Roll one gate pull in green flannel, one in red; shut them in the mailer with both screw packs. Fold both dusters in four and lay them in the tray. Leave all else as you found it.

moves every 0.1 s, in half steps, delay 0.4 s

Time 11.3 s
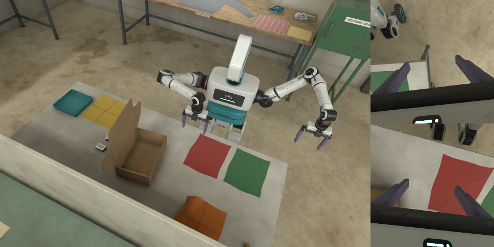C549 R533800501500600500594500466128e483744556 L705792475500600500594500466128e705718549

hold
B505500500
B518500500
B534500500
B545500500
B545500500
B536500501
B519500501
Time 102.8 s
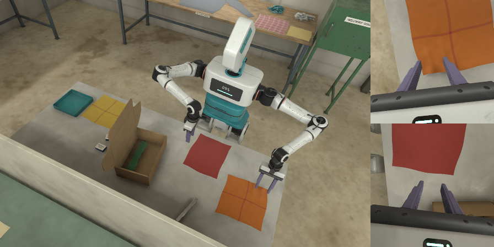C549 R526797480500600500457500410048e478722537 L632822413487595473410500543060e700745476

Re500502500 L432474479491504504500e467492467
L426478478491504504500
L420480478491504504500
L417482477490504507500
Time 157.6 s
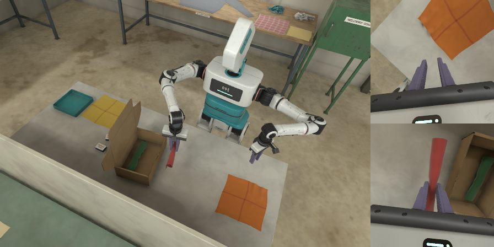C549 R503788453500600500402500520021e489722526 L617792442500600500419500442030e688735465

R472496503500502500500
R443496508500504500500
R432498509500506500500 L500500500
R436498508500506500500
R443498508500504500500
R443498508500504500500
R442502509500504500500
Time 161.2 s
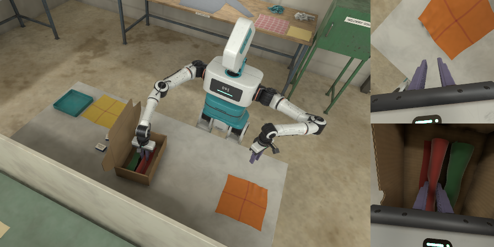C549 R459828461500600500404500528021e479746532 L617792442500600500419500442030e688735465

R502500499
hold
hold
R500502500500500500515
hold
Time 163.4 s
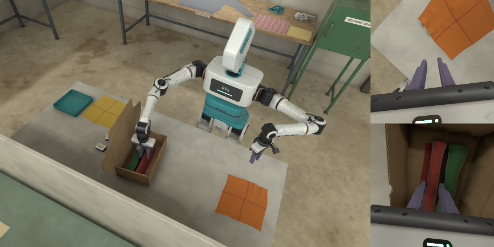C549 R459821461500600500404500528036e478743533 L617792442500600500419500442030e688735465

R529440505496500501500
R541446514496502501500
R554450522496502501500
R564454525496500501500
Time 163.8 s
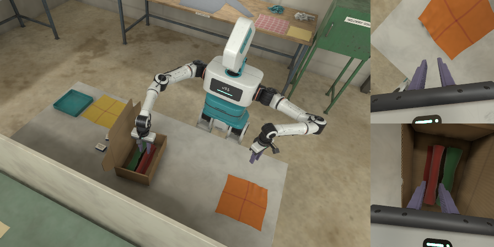C549 R460806460500600499404500528036e478735533 L617792442500600500419500442030e688734465

R569456528496500501500
R569458531496500501500
R564458532496500501500
R561460531497502500500
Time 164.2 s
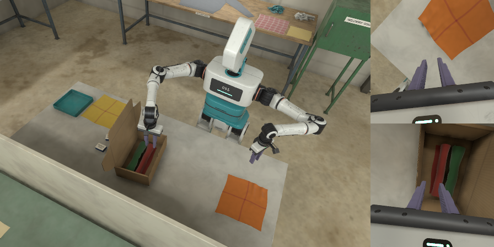C549 R472793465498600495404500528036e473725543 L617792442500600500419500442030e688734465

R560462530499502498500
R559464531499502498500e504470519
R558466534499502498500
R559466535497502500500
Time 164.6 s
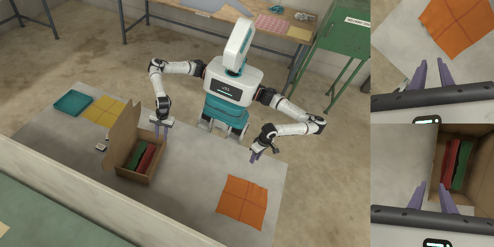C549 R485785471497600491404499529036e471720549 L617792442500600500419500442030e688734465

R561466537498502501500
R562468539500502500500
R562470539500502500500
R559472538499502498500
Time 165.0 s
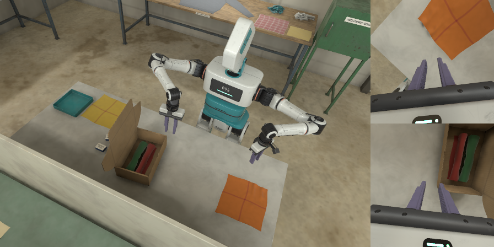C549 R498778478497599489405500530036e471714554 L617792442500600500419500442030e688735465

R555476539499502498500
R545482533500502500500
R534486525500502500500
R521492514
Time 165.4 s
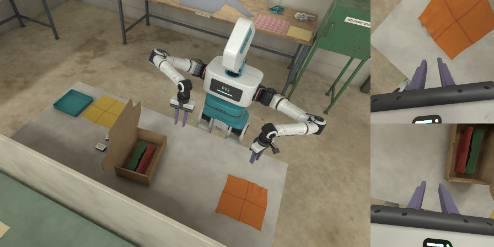C549 R511771486495599488405500532036e472709557 L617792442500600500419500442030e688735465

hold
R501500502
hold
hold
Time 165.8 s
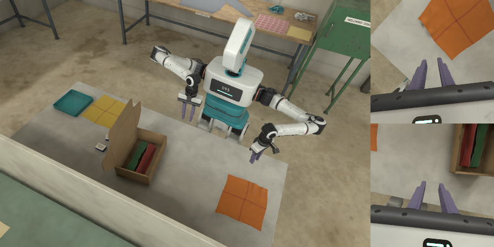C549 R520767492495599487406500534036e474705558 L617792442500600500419500442030e688735465

B500500503
B499500509
B498500519
B496500530
R502500499 L503500500 B495500539
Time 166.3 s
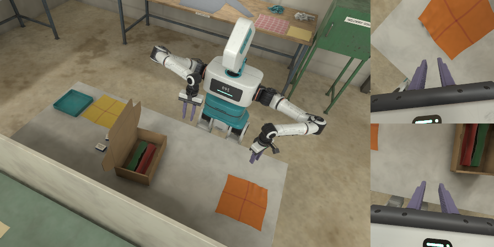C549 R520767493495599487406500533036e474704558 L617792442500600499419500442030e688735465

B495500548
R502500499 B494500556
R502500499 B493499563
B492499568
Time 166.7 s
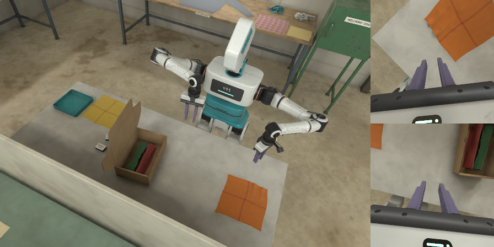C549 R526767489497599487404500527036e476704549 L626792445500600500423500436030e697735475

L501500502 B492499573
B492500576
B491500579
B491499580
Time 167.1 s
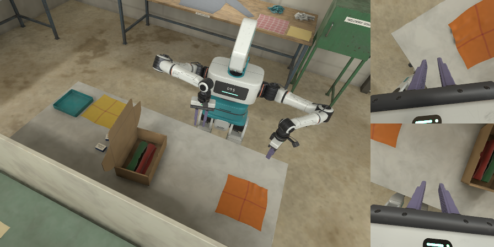C549 R540767481498599486401500512036e480704535 L645792453500600500433500426030e709735491

R501500502 B491499579
R500500500 B491499577
B492500574
B493500570
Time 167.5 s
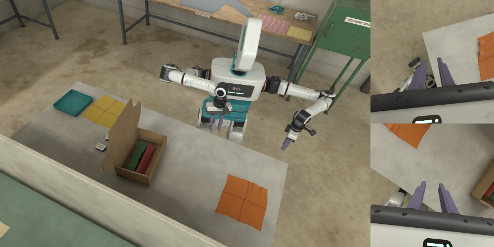C549 R562767475502599487401500489036e492704513 L671792471500600499452500412030e725735523

B493500565
B493499558
B494499550
R497500500 B495500541
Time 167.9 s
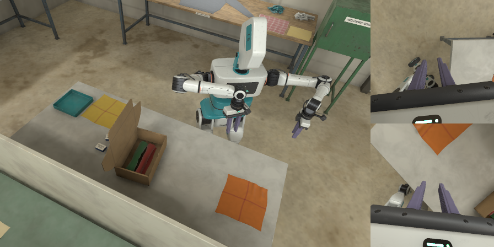C549 R586767473505599487406500466036e509704494 L693792496500600499474499403030e733735559

L499500498 B497500532
B498500522
B499500512
R497500500 L498500497 B497500504
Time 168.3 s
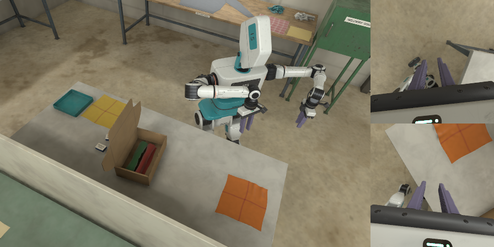C549 R605767476507599488414500448036e527704481 L706792519500600499493499400030e733735591

L500500497 B489500500
B477500499
B464500500
B453500500
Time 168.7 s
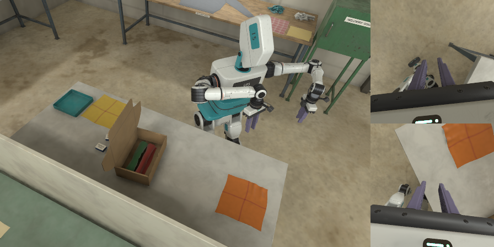C549 R611767478508599489417500444036e531704479 L709792526500600499499499400030e732735597

B445500500
L498498501 B440500500
B437500500
B437500499
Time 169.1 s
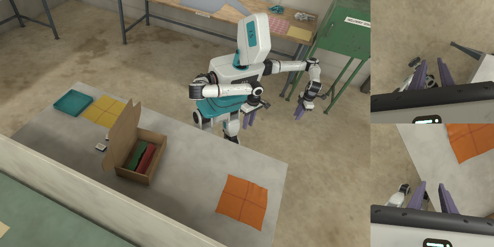C549 R606767488508599489417500444036e524704492 L704792536500600500499500400030e726735610

B441500499
B447500500
B456500500
B466500500
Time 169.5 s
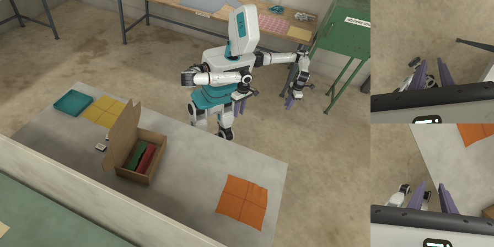C549 R595767513508599489417500444036e513704517 L693792561500600500499500400030e715735634

B478500500
B491500499
B499500496
B501500488
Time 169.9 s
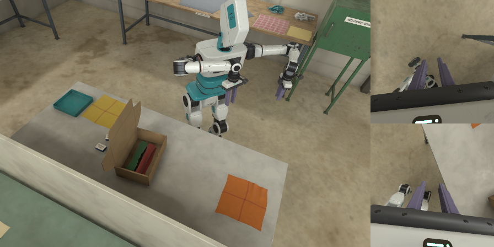C549 R586766531508599488417500444036e506704532 L684791579501600499499499400030e708735649

B500500479
B500500470
B500500461
R499500498 B499500453
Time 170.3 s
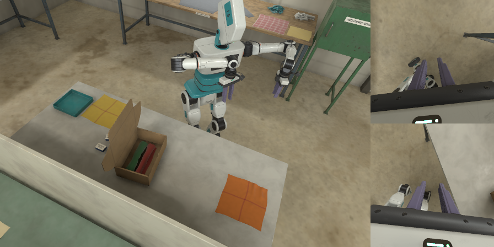C549 R583767536508599488417500444036e503704538 L682792584500600499498499400030e705735654

L499500498500502500500 B499500446
B500500440
L499500498 B500500434
R499502498 B500500429
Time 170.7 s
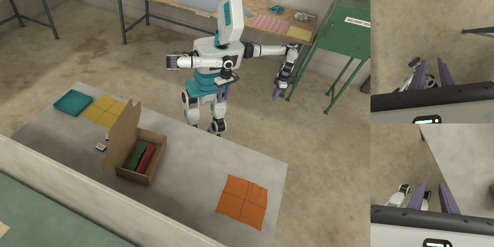C549 R574767535507599488413500452036e495704544 L676792574500600500490500401030e706735642

B500500425
B500500422
B500500420
B500500419
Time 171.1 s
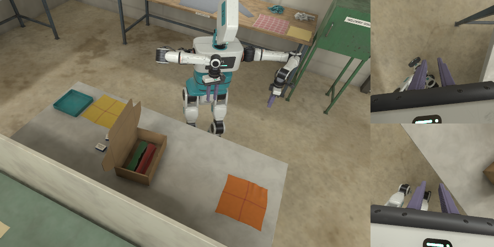C549 R553767536504599487404500471036e474705564 L660792552500600500468500405030e703735609

B500500419
B500500420
B500500423
B500500427
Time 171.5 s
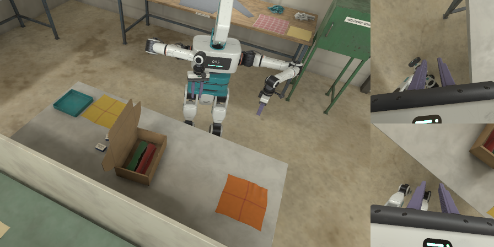C549 R528767543501599486400500494036e459705589 L637792533500600500447500415030e692735578

L500500500 B500500431
B500500436
B500500442
B500500449
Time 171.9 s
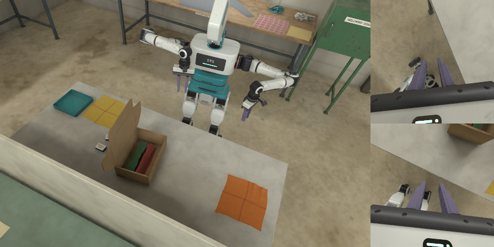C549 R506767555498599486402500518036e450705616 L610792520500600500428500430030e674735550

B500500456
R502500499 B500500465
L503500500 B500500474
B500500483
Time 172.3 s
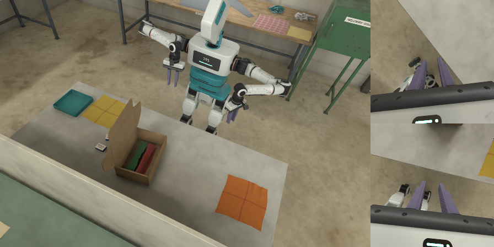C549 R492767568495599487407500536036e448705638 L587792514500600500416500445030e656735533

R502500499 B500500491
B504500500
B515500510
B530500519
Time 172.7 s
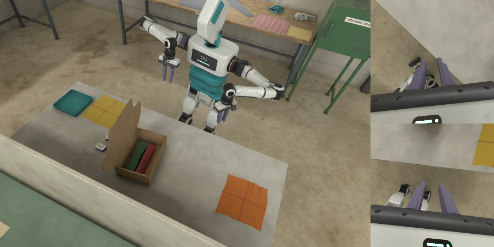C549 R486767576494599487411500545036e448705646 L575792513500600500412500453030e648735527

B543501526
R498502494 L499502496502498499500 B552502532
L502502499 B558502536
B560502537
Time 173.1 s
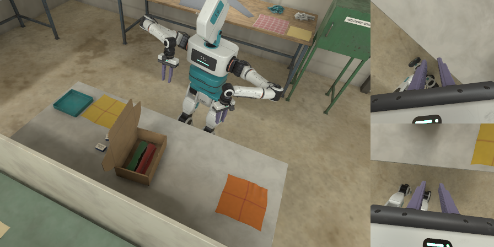C549 R485766574494599487411500545036e447705644 L574791511500600499411499454030e647735524

B559502536
B555502534
B547501530
B536501523
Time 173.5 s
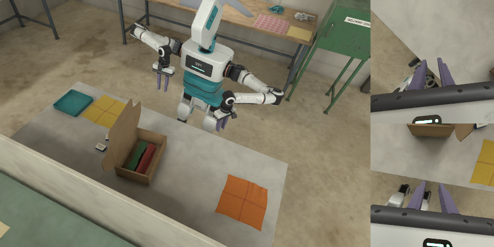C549 R479766548495599487407500537036e435704615 L573792494500600500417500445030e645735515

B523500515
R501498504 B510500507
hold
hold
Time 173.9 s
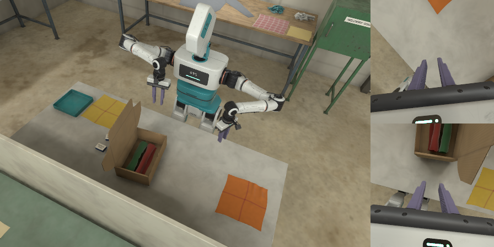C549 R474767517497599487403500526036e423704576 L575792474500600500423500436030e644735501

hold
L499500498
hold
hold
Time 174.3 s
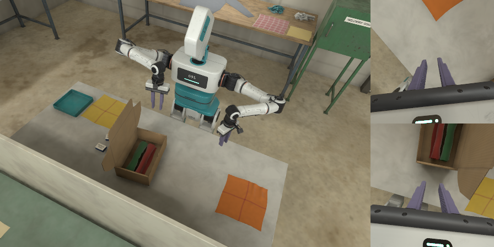C549 R474767512497599487403500524036e422704572 L575792471500600500425500434030e644735500

hold
R500492500e500490500 L500492500e500490500
R500476500e500474500 L500476500e500474500
R500460500e500462500 L500460500e500462500
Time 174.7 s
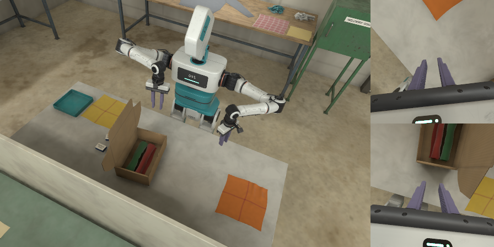C549 R474767512497599487403500524036e422704573 L575792471500600500425500434030e644735500

R500454500e500458500 L500454500e500458500
R500456500e500458500 L500456500e500458500
R500466500e500462500 L500466500e500462500
R500484500e500478500 L500484500e500478500
